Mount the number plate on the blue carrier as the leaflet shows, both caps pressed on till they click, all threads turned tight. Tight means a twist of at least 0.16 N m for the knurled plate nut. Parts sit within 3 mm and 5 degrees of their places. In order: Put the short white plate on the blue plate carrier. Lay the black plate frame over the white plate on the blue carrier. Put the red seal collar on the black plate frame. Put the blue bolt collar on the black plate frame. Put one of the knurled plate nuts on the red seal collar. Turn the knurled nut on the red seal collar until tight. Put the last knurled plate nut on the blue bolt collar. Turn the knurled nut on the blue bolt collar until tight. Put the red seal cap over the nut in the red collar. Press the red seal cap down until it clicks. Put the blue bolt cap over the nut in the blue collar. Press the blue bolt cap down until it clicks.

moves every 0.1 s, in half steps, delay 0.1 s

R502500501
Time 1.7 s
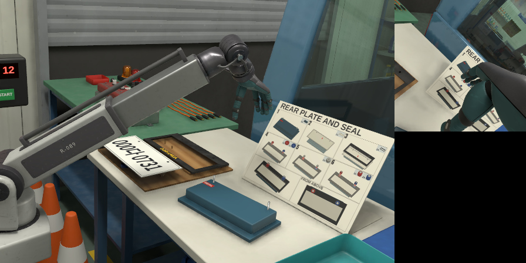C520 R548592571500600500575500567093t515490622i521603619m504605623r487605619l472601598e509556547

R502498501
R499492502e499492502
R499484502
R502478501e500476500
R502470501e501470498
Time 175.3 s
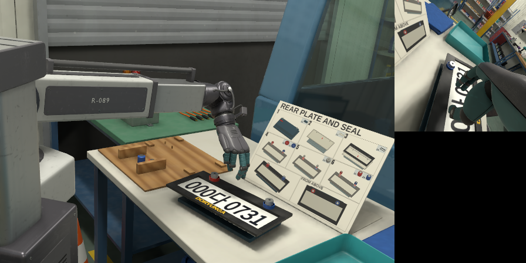C520 R538628544500600500551500414041t515519622i524575623m507576623r491532578l482532570e503576549

R428500567501432502500
R427500565501432502500
R427500565502432499500
R428500567503434500500
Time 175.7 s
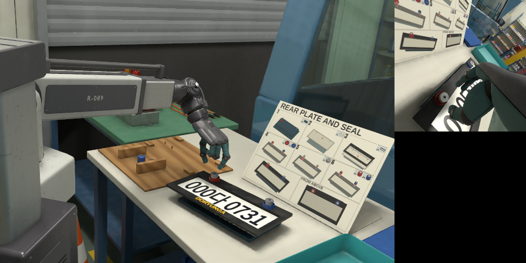C520 R522629558500600499586500450041t515519622i524575623m507576623r491532578l482532570e482575550

R428500567501432502500
R428500567501432502500
R427500565503432500500
R427500565503432500500
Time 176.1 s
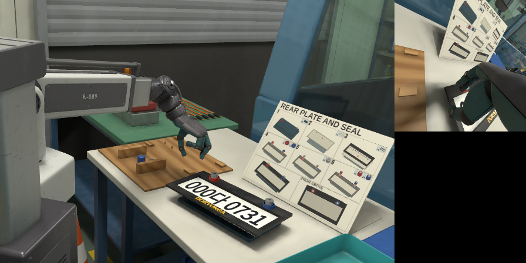C520 R507628572500600499600500497041t515519622i524575623m507576623r491532578l482532570e466575548

R430502566501432502500
R428504567501434502500
R425510570502444503500
R425520570502458503500
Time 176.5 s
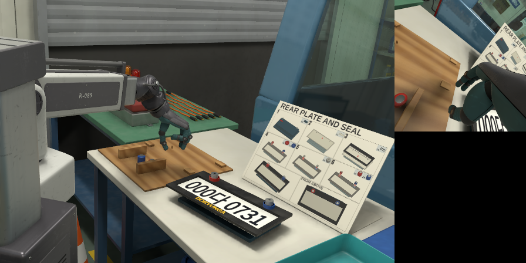C520 R491629586501600499589499545041t515519622i524575623m507576623r491532578l482532570e457575548

R431532567501476502500
R442540556
R466544534
R488542514
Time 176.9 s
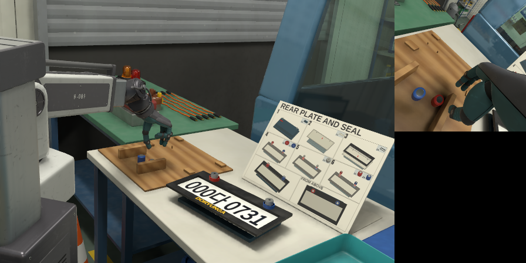C520 R477633598501600499578499563041t515519622i524575623m507576623r491532578l482532570e448580556

R498526504
R501510502501500502500
hold
hold
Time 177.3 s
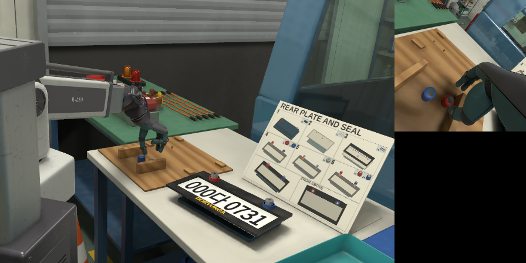C520 R474640601501600500578500562041t515519622i524575623m507576623r491532578l482532570e447585558

hold
hold
R503500500
R504500499
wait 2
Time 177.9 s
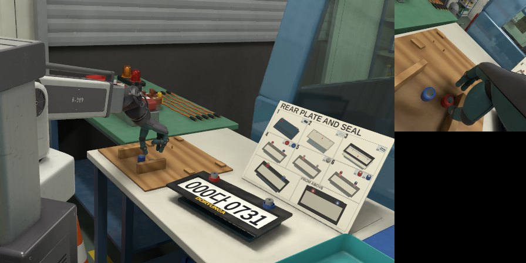C520 R474640600500600500578500562041t515519622i524575623m507576623r491532578l482532570e447585557

hold
R500518500
R500536500
R500542500
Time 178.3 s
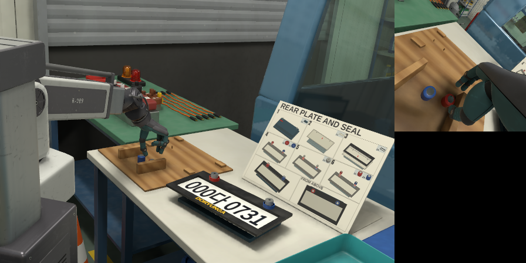C520 R474643600500600500578500562041t515519622i524575623m507576623r491532578l482532570e447586557

R501536502
R503530500
R501524502
R500514500
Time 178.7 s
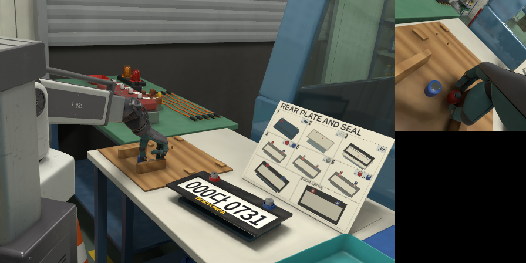C520 R475650600500600500578500562041t515519622i524575623m507576623r491532578l482532570e447592558

R500506500
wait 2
Rt500503500i500496500m499496500
Rt500505500i500494500m499494500
Rt500505500i500494500m500494500
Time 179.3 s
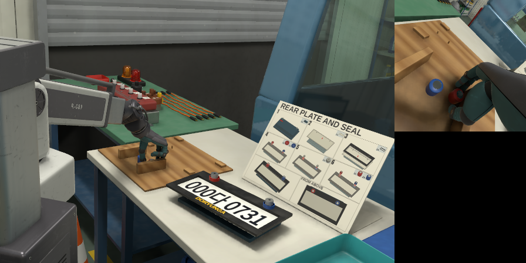C520 R474651600500600500578500562040t515520622i524574623m507575623r491532578l482532570e447594558

Rt500504500i499494500m500494500
Rt500504500i500494500m500494500
Rt500504500i500494500m500494500
Rt500504500i500494499m500494500
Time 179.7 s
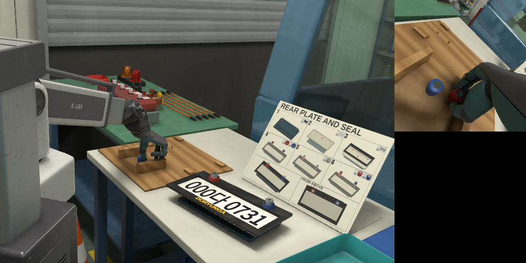C520 R474651600500600500578500562026t515525622i524566623m506567623r491532578l482532570e447594558

Rt500500499i500498500m500494500
Rt500505499i499497500m500498499
Rt501514496i499495499m500496497r500499496l501500498
Rt502519494i499492498m500494496l502499496
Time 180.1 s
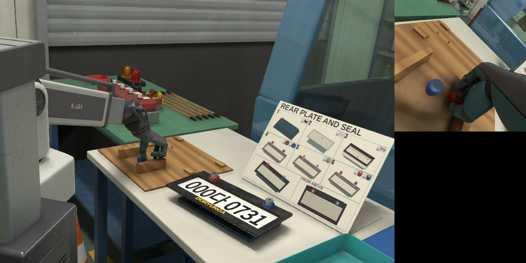C520 R474651600500600500578500562023t515525622i524563623m506562624r491532578l482532570e447594558

Rt502517495m500493497r500499496
R501488502i498490498m499491497r500499496l502499496
R501468502t502516495r500499496l501499496
R506442495t502517495r500499496l501499496
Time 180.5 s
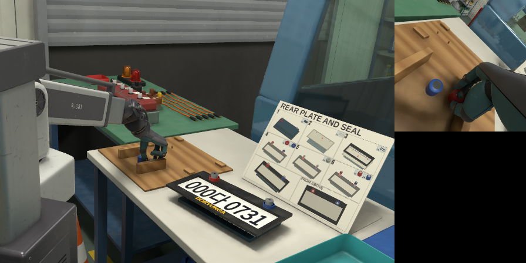C520 R474650600500600500578500562020t515528622i524563623m506563623r491530574l483531565e447593558

R515418490t502518494m500492497r500499496l501499496
R531414478r500499496l501500497
R547422466500504500500t502519494r500499496l500500498
R564444452500506500500r500499496l500501498
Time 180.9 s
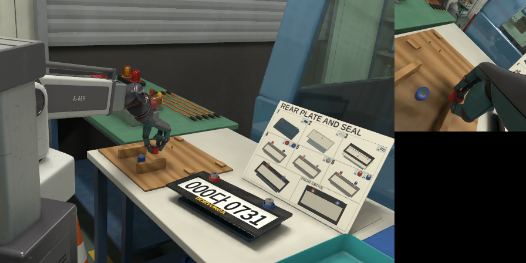C520 R477635598500600500578500562020t515527622i524562623m506562623r492529570l484530560e450580555

R575468440500508500500
R580486437500510500500r500500496l500501498
R584490436500510500500
R584490436499510498500
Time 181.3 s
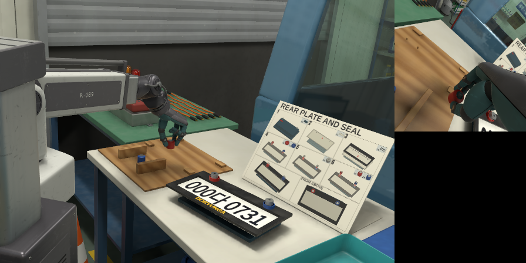C520 R492627586500600501582500558020t515527622i524562623m506562623r492528566l483531557e460573545

R582490436499510498500r500501497
R582490436499510498500
R582490436499510498500
R580490440499510498500
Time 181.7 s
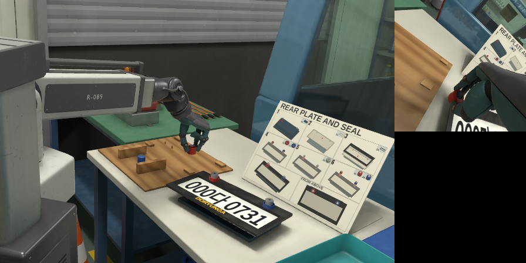C520 R508625574500600501585500553020t515527622i524562623m506562623r492529564l483531556e473571535

R572494446500510500500
R553506458500508500500
R528522478
R511526494
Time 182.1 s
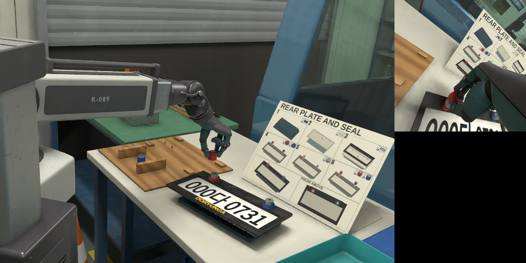C520 R524623561500600501588500547020t515527622i524562623m506562623r492529564l483531556e484571526

hold
hold
hold
hold
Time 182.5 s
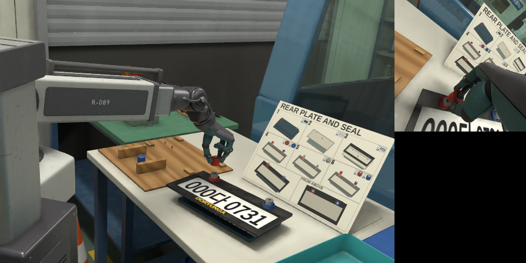C520 R526627559500600501589500546020t515527622i524562623m506562623r492529564l483531556e485573526

hold
R500502503
hold
R498500501
hold
R500500503
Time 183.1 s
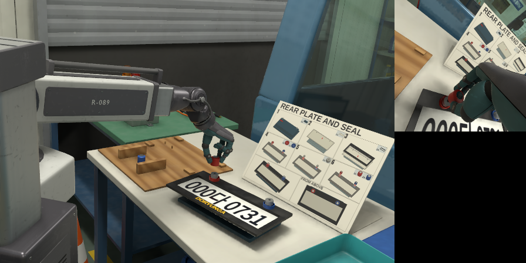C520 R526627559500600501589500546020t515527622i524562623m506562623r492529564l483531556e485574526

R501504502
R501516502
R504530502
R504534502
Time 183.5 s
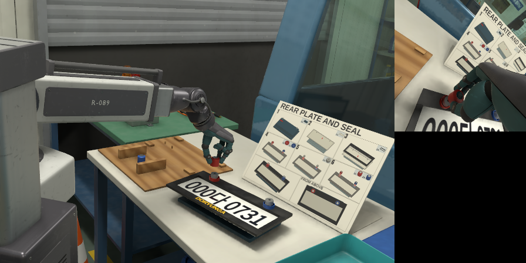C520 R526628559500600501589500546020t515527622i524562623m506562623r492529564l483531556e485575526

R504528502502502499500
R503520500502510499500
R501514502500518500500
R501512502500524500500
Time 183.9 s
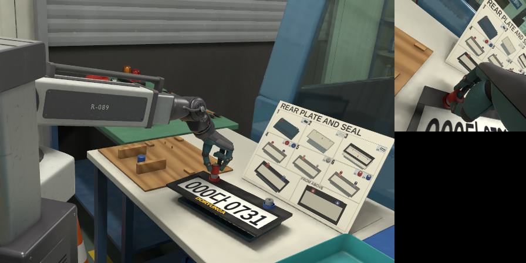C520 R527634559500600501590499543020t515527622i524562623m506562623r492529564l483531556e486580526

R501512502500530500500t501519494
R498512501500530500500
R500510503500530500500
R501506502498540501500
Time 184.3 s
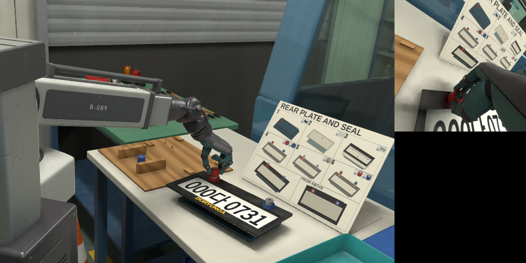C520 R527636559501600502597499524020t514527622i524562623m506562623r492529564l483531556e484582530

R500504500498552501500
R500504500500558500500
R500504503500560500500
R500504503498556501500
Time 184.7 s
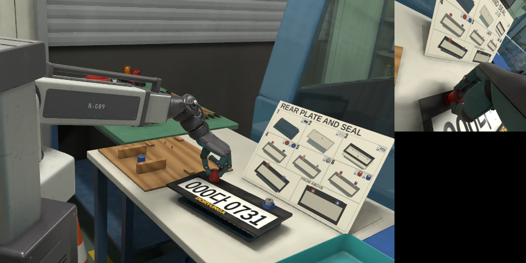C520 R527638559501600502599499490020t514527622i524562623m506562623r492529564l483531556e483583539

R500504503498548501500
R500502500497528500500
R501500502497510500500
hold
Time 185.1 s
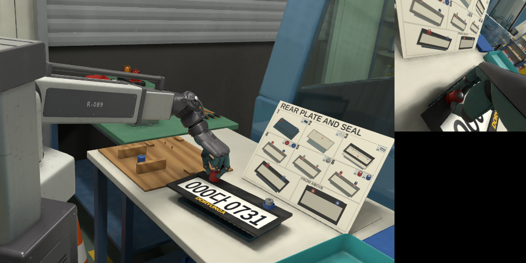C520 R527638559501600501591499457020t514527622i524562623m506562623r492529564l483531556e484584548

hold
Rt502515496i499493499m500494498r500500499
Rt501505499i500498500m500498500
Rt500499500i500501500m500501500r499500500
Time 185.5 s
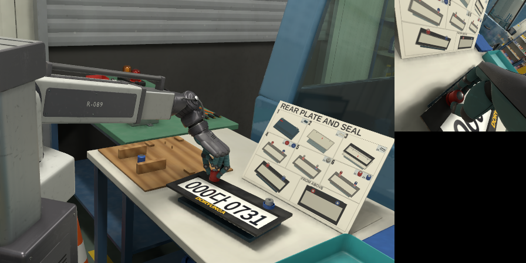C520 R527638559501600500590499457021t514527622i524562623m506563623r492529564l483531556e484584548

Rr499500500
Ri500501500m500501499r500500499
Rt500500499i500501500r500500499
R498490501501500502500t500498500i500504500m500503500r500500501l500500501
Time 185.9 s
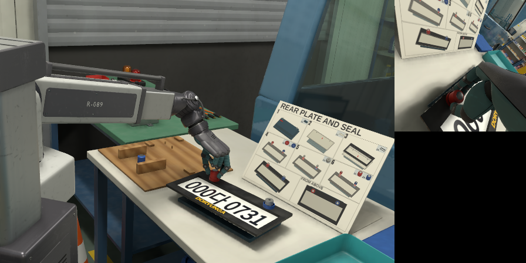C520 R527638559501600500590499457024t514525622i524564623m506564623r492529564l483531556e485584548

R498478501t501494500i500510500m500507500r500500503l500499504
R498474501498500501500t501496500i500507500r500499506l500499507
R497478502t501499500r499501509l500500505
R498486504t500502500l500501508
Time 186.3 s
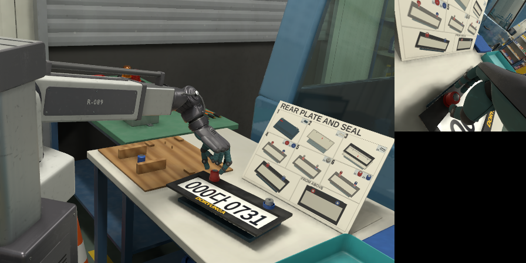C520 R526634559500600500590500457036t514521622i524572623m506571623r492528569l482530561e484580548

Ri500499500r500502505
R501500502t500502500r500501503l500501503
Rr500501503l500501502
Rl500501502
Rl500501504
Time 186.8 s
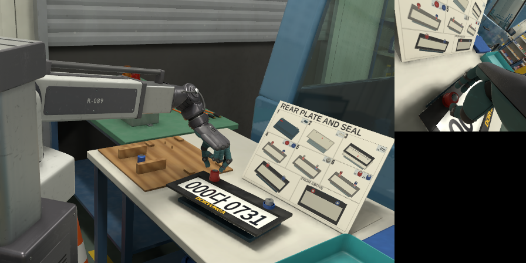C520 R526633559500600500590500457033t515523622i524571623m506571623r491531578l482532568e484579548

Rt500503500i500494500m500497500
Rt500505500i500493500m500495500
Rt500505500i500492499
Rt500504500i500493499m500495500
Rt500504500i500495499m500495500
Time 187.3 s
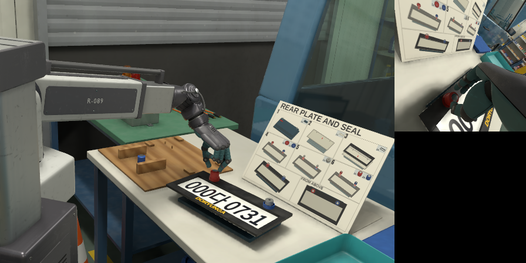C520 R526633559500600500590500457023t515528622i524564623m506567623r491531579l482532570e484579548

Rt500504500m500495500
Rt500504500i500498500m500495500
Rt500505500m500495500
Rt500505500m500495500
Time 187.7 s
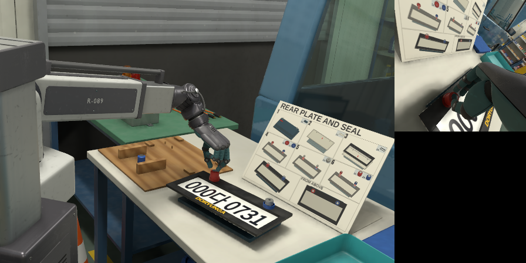C520 R526633559500600500590500457013t515532622i524559622m506561623r491531579l482532570e484579548

Rt500505500i500497499m500495500
Rt500505500i500495499m500495500
Rt500505500m500495500
Rt500505500i500497499
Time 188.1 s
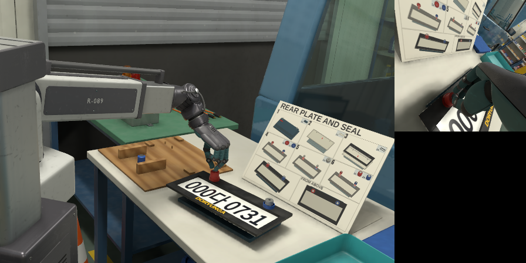C520 R526633559500600500590500457004t515537622i524557622m506555623r491531579l482532570e484579548

Rt500501500i499499500m501500500
R500506500t500505498i499497499m500497499r500500498l500500499
R500514500t501511495i498494498m500494497r500499496l501499497
R501522502t502517492i498491497m499491495r500499496l501499496
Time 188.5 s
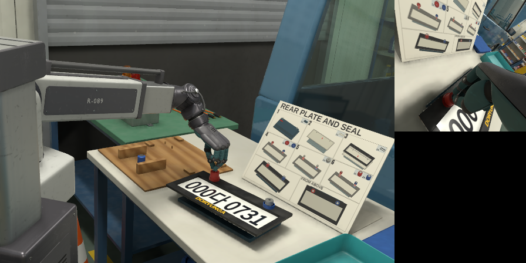C520 R526633559500600500590500457000t515542622i524553621m506552623r491531578l482532570e484579548

R501528502t502514493i498493497m499493496r500499496l502499496
R503530500t502516493i498493497m499492496r500499496l502500496
Rr500499496l501500496
Rm499493497r500499496l501499496
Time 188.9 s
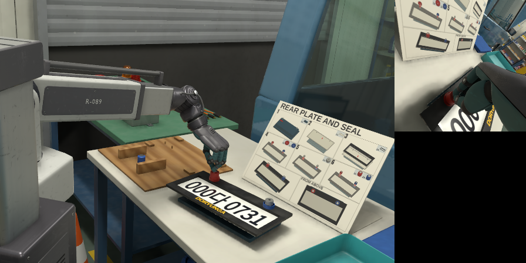C520 R526634559501600501590500457000t515544620i523551620m506550621r492530574l483531565e484580549

Rr500499496l500499496
Rr500499496l500500497
R502524499t502512495i499496499m500496498r500500498l500500499
R502516499t502499499i501506501m501507500r500501503l500501504
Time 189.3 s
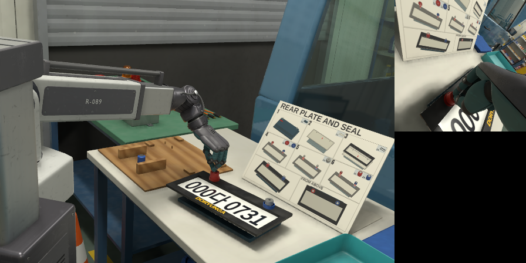C520 R526634559501600501590500457000t514544620i523551620m505549621r492529569l483530559e484580549

R504506499t501485501i501516503m501514501r500502505l500500506
R504496499t500480502i501518502m501518501r500501504l499502510
R503492500t500479503i500514501m500517502r500501503
R500492500t500490501m500512501r500501503
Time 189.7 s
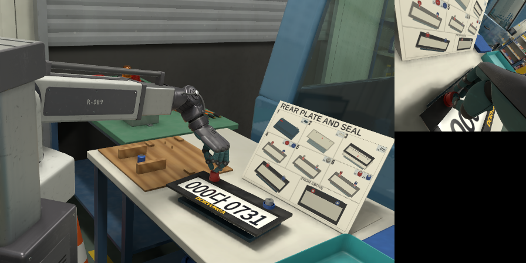C520 R526634559500600500590500457016t515532621i524565623m506561622r492530574l483531565e485580548

Rt500497500m500505500r499501503
Rt500501500m500502500l500500502
Rr500500501
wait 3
R500508503
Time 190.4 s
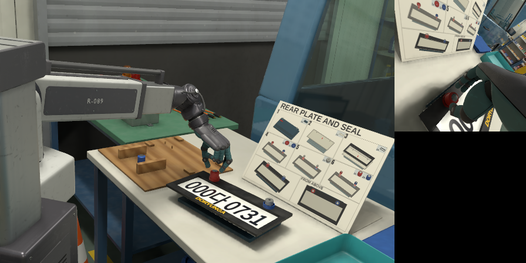C520 R526633559500600500590500457033t515524622i524572623m506572623r492531579l482532571e484579548

R500518503
R501524502
R500524500
R500518500
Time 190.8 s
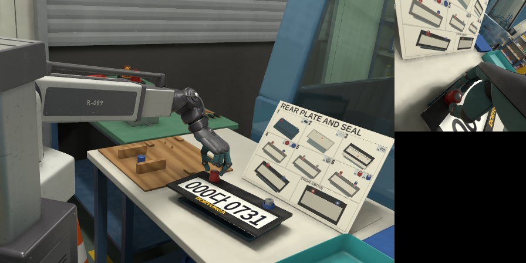C520 R526637559500600500590500457033t515524622i524572623m506572623r492531579l482532571e484582549

hold
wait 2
R500502503t500504500i500497500m500497500
Rt500505500i500496500m500496500
Rt500505500i500496500m500496500
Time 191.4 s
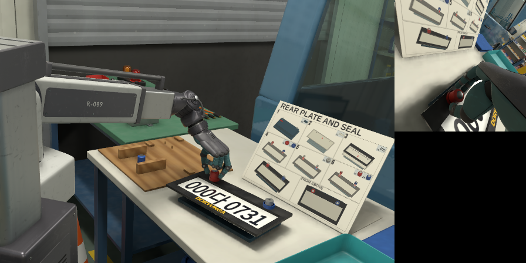C520 R526638559500600500590500457032t515525622i524571623m506571623r492531579l482532571e484584549

R500500500t500505500i500495500m500496500
Rt500502500i500495500m500496500
Rt500499500i500499500m500496500
Rt500504499i500498500m500499500r500500499
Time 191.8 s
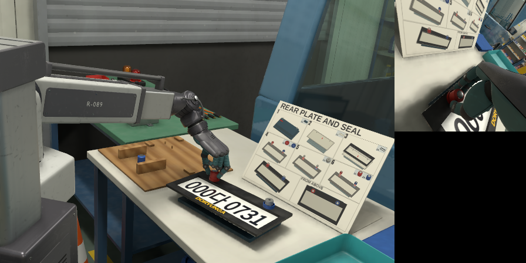C520 R526638559500600500590500457023t515528623i524566623m506567623r492531579l482532571e484584549

Rt500506498r500499496l501500498
R501498502t500507498i500497499m500499499l501500497
R501492502m500498499r500499496l501499497
R501490502t500505499r500499496l501500497
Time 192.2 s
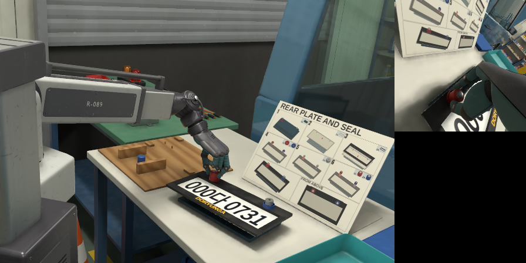C520 R526638559500600500590500457023t515529622i524566623m506567623r492531576l482532568e484583549

Rr500499496l501500498
hold
hold
Rt500504499i499498500
